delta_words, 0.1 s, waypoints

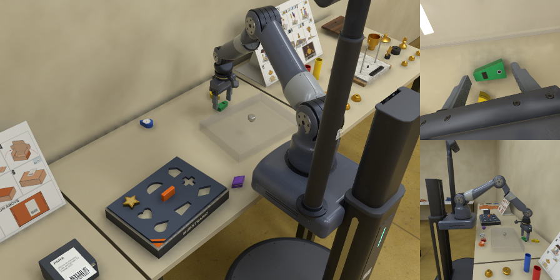R 80 1201 1642, 0 100 0, -67 0 -75, 74. Base. Camera 1232, 2 65 76, 100 -2 0

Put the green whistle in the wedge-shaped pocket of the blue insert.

R down 7 ccw 1 B500500500
